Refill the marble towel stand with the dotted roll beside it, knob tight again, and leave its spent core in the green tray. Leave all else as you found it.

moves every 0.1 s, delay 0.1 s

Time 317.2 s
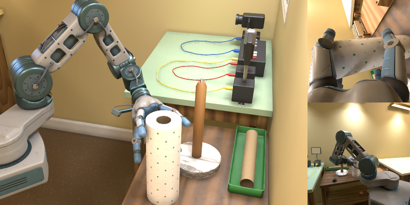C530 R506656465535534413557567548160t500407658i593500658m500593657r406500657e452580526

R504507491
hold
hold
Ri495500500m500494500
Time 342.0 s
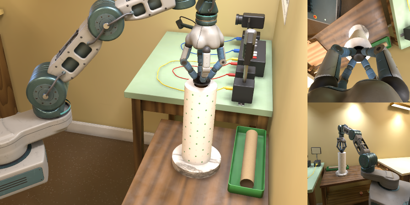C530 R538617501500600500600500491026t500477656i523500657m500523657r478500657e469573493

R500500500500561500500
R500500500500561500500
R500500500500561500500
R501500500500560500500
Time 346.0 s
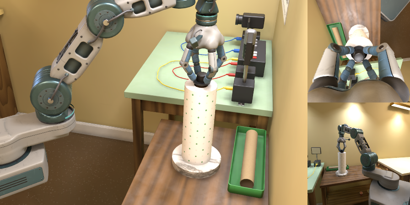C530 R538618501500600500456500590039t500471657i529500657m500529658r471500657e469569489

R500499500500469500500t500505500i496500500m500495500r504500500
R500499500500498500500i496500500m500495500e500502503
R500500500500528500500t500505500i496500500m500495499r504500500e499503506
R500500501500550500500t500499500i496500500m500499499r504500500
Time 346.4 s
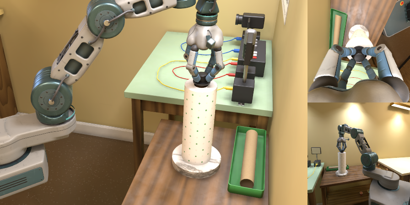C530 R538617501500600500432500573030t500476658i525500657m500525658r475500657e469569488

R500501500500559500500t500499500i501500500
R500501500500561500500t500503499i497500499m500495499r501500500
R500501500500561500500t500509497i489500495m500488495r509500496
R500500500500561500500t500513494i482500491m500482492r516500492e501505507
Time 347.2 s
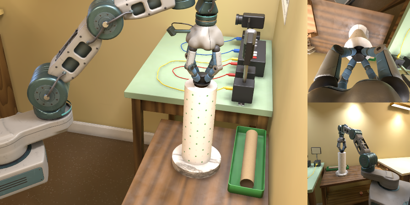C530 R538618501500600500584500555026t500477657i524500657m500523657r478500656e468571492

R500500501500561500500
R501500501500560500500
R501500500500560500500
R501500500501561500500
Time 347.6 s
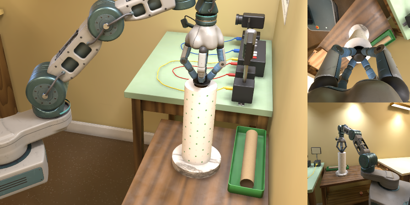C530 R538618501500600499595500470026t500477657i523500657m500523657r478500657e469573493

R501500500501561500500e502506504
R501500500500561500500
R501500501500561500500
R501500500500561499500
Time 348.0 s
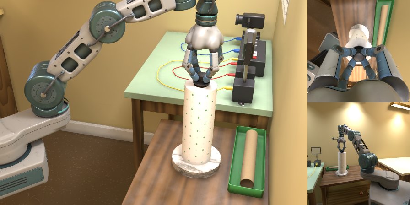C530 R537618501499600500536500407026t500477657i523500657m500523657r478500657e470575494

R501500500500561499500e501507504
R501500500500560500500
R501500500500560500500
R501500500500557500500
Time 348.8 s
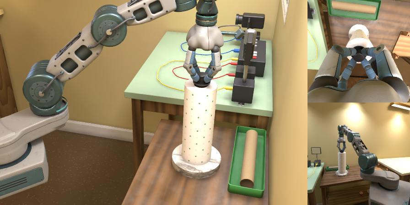C530 R538618501499600500418500443026t500477657i523500657m500523657r478500657e471578496

R501500500500498499500t500507497i491500496m500490495r509500496
R501500500500495499500t500499500i499500500m500501500r499500500
R501500500500489500500t500498500i502500500m500502500r498500500
R501500499500481500500t500496500i504500500m500504500r496500500
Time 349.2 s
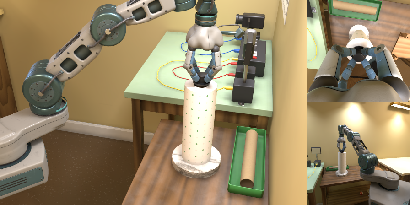C530 R538618501500600500421500439029t500476657i525500657m500524657r477500657e470577496

R501500500500465500500t500493500i507500500m500506500r494500500
R500500500500449500500i505500500m500506500r493500500
R500500500500442500500m500504500r495500500e499498499
R500500500500441500500t500499500r498500500
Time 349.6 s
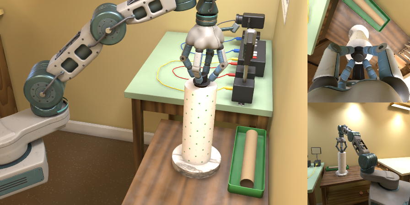C530 R538618501500600500467500405042t500469657i530500657m500530657r470500657e470576495

R499500501500441500500
R500500500500441500500
R500500499500441500500e500498499
R500500500500441500500
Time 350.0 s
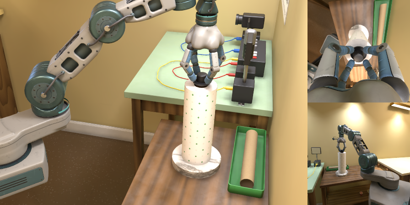C530 R538618501500600500551500414043t500469657i531500657m500531657r469500657e469575494

R499500501500440500500
R500499500500440500500
R500499499500441500500
R500500499500441500500
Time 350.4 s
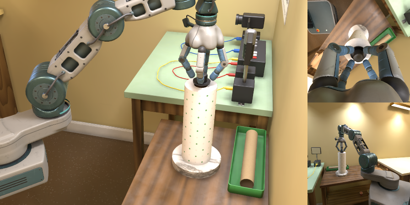C530 R538618501500600500599500484043t500469657i531500657m500531657r469500657e469573494

R500500500500441500500
R500500500500441500500e501499498
R500500500500441500500
R500500501500441500500
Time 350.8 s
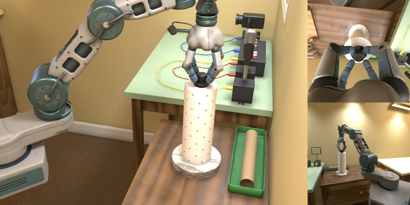C530 R538618501500600500576500565043t500469657i531500657m500531657r469500657e469571492

R500500500499441500500
R500500499500441500500
R500500500500441500500
R500500500500441500500t500505500i496500500m500495500r504500500e500497497
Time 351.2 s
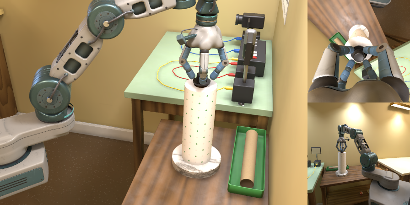C530 R538618501500600500509500600043t500469657i531500657m500531657r469500657e469570490

R500500500500441500500
R500500501500445500500t500505500i496500500m500495500
R500500500500468500500t500505500i495500500m500495500r504500500
R500499499500498500500t500505500m500495500r504500500
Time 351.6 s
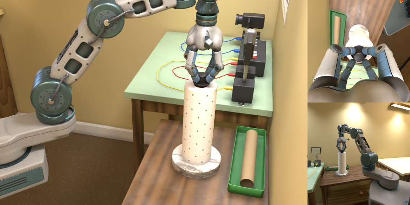C530 R538618501500600500427500568033t500474657i527500657m500526657r472500657e469569488

R500499500500527500500t500505500i495500500m500495500
R500500500500547500500t500499500i501500500m500500499r504500501
R500501501500556500500t500499499r504500500
R500501501500557500500t500502499i498500499m500497499r499500500
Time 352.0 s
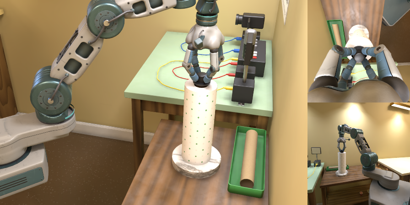C530 R538618501500600500464500593030t500476658i526500658m500525658r476500658e469569489

R500500500500557500500t500508497i489500496m500490497r505500497e499505507
R499500500500558500500t500513496i482500493m500484494r512500494
R499500501500558500500t500515494i478500490m500479490r518500491
R500500501500557500500
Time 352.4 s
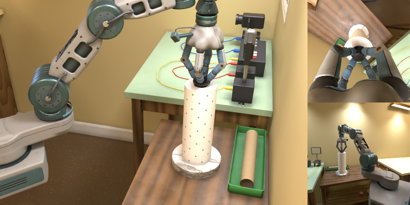C530 R538618501500600500546500589027t500477658i524500658m500523657r478500657e469571491

R500500501500557500500
R500500501500557500500
R500500501500557500500r516500492
R501500501500557500500e502507506
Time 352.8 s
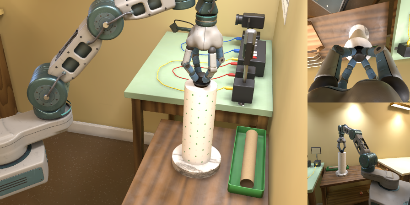C530 R538618501500600500597500525027t500477658i524500658m500523657r478500656e469572492

R501500501500557500500
R501500501500558500500
R501500501500558500500
R501500501500557499500
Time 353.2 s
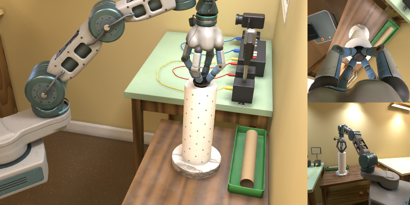C530 R537618501499600500583501444027t500477658i524500658m500523657r478500657e469574494

R501500501500557499500
R501500501500557500500
R502500501500557500500e503508503
R502500501500558499500
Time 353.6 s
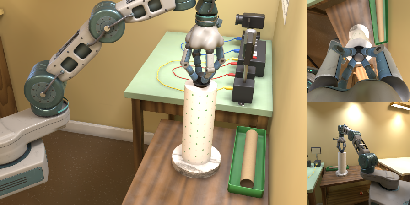C530 R537618501499600500514500401026t500477658i524500658m500523657r478500657e469575495

R501500500500558499500
R501500500500555500500
R502500500500544500500
R501500500500532500500
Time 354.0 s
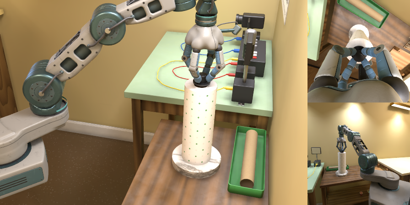C530 R537618501500600500438500422026t500477658i524500658m500523657r478500657e470577496

R501500500500521500500
R501500500500513500500
R501500500500506500500
Ri480500491m500479490
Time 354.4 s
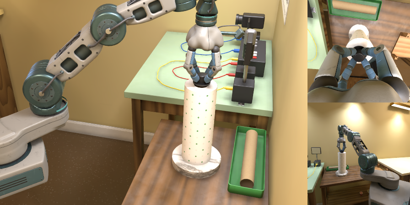C530 R538618501500600500419500442026t500478658i524500658m500523657r478500657e470577496

hold
hold
R501500500500499499500t500507497i490500496m500489495r508500497
R501500499500496500500t500499500i500500499m500500499r501500500
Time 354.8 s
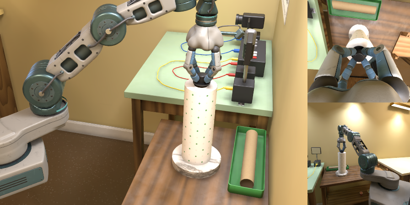C530 R538618501500600500419500442026t500478658i524500658m500523657r478500657e470577496

R501500499500490500500t500498500i502500500m500502500r498500500e502503500
R501500499500483500500t500496500i504500500m500504500r496500500
R501500499500472500500t500492500i507500500m500507500r492500500
R501500499500463500500t500505500i495500500m500499500r499500501
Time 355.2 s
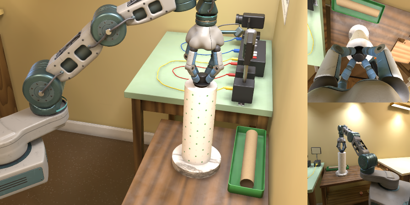C530 R538618501500600500431500427034t500474658i527500658m500527658r475500657e470578496

R500500500500459500500t500506500i494500500m500499500r499500501
R499500501500462500500i494500500m500499500r499500500
Rt500501500i494500500r499500500
R500500499500500500500t500504498i495500498m500495498r505500498
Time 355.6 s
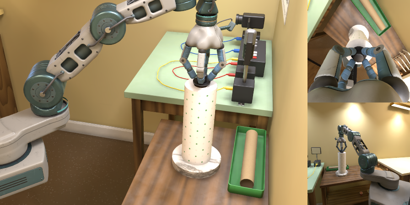C530 R538618501500600500479500402031t500477658i524500658m500527658r472500658e470576495

R499500499500517500500t500509495i488500494m500488495r513500495
R499500499500527500500t500514494i482500491m500481492r519500492
R499500499500531500500t500514494i481500490m500482492r518500492
R499500499500532500500i481500490e501505502
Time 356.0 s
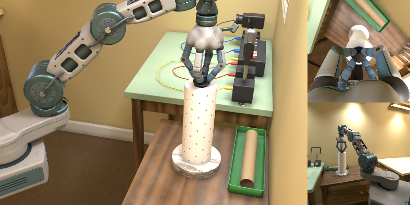C530 R538618501500600500455500411027t500479657i522500658m500525657r476500656e470576495

R499500499500531500500r516500493
R499500499500528500500t500512494m500482492
R499500500500522500500
R499500500500516500500
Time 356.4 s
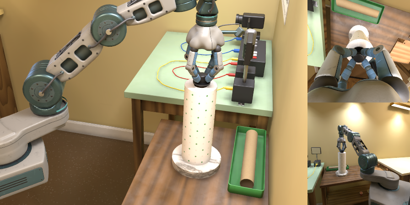C530 R538618501500600500425500434026t500480657i522500657m500525657r476500656e470578496

hold
R498500500500505501500
hold
hold
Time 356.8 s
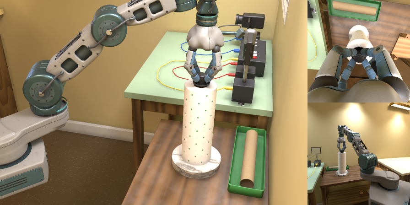C530 R538618501500600500419500441026t500480657i521500657m500525657r476500656e470578496

hold
R499500500t500507497i489500495m500488495r510500496
R499499501t500501499i498500499m500498499r502500499
Rt500498500i502500500m500502500r498500500
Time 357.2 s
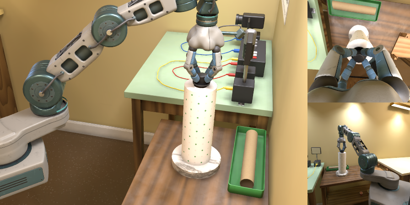C530 R538618501500600500419500441027t500480657i522500657m500526657r476500657e471578495

R499496501t500496500i504500500m500504500r496500500
R499487500t500491500i508500500m500507500r492500500
R499478500500501499500t500496500i502500500m500502500r497500500
R498471499500500495500t500489501i510500500m500510500r489500501
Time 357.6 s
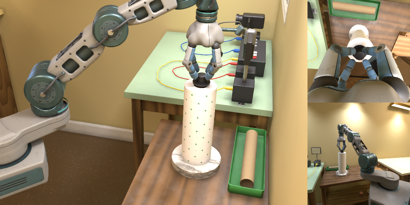C530 R538614501500600500418500442039t500473657i528500657m500531657r471500657e471578495

R495467500500498490500t500489501i511500500
R492470501500497487500
R492476500500497485500i505500500m500503500
R493481500500497484500t500487500i514500500m500512500r487500500
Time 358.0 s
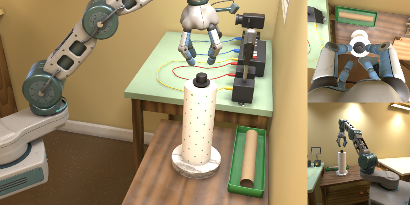C530 R536602501515599500421512440058t500462658i538500658m500539657r462500658e465572495

R492483500499497484500t500476500i524500500m500524500r476500500
R492484500499497484500t500467500i534500500m500534500r466500500
R492485500499497484500t500465500i538500500m500538500r462500500
R492486499499497484500t500468499i534500499m500534499r465500499e463503508
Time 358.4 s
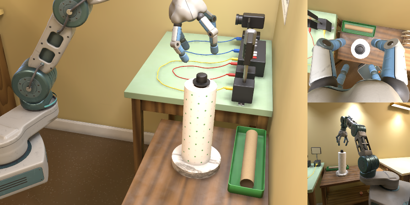C530 R534595501537593501429529436113t500433659i565500658m500565658r435500659e446565499

R491487499498498484500t500480499m500522499e465507508
R492488498498498484500t500490499i511500499m500511499
R493489497498498485500
R493489497498498484500
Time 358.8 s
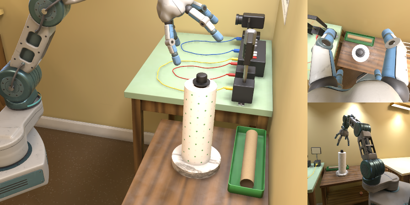C530 R531589502558582501440543433160t500407658i593500657m500593657r407500657e430566502

R492491499498498484500
R492492500498498486500e463496497
R494493499498499488500
R497496498498500492500
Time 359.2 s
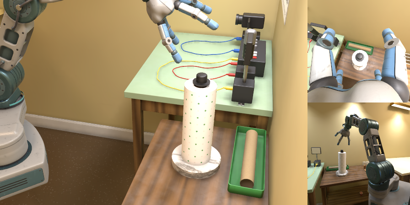C530 R528585501573568501452553430160t500406657i593500658m500593657r406500657e413563502

hold
R501501501
hold
hold
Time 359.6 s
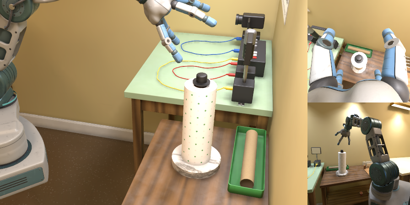C530 R528584501577564500455554429160t500406657i593500658m500593657r406500657e408562501

hold
hold
hold
hold
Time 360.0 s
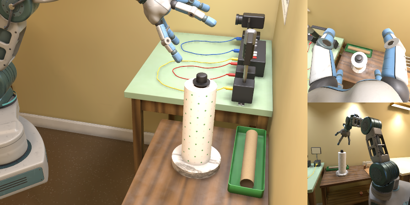C530 R528584501577564500455554429160t500406657i593500658m500593657r406500657e408562501

hold
hold
hold
hold
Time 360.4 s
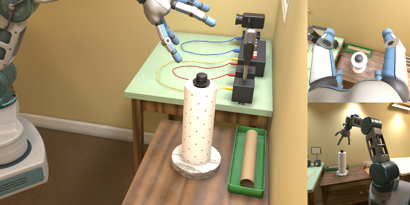C530 R528584501577564500455554429160t500406657i593500658m500593657r406500657e408562501

hold
hold
hold
hold
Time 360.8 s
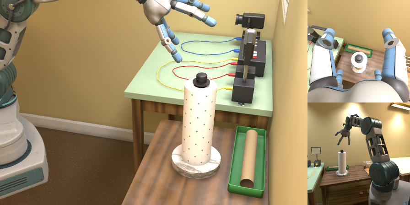C530 R528584501577564500455554429160t500406657i593500658m500593657r406500657e408562501

done
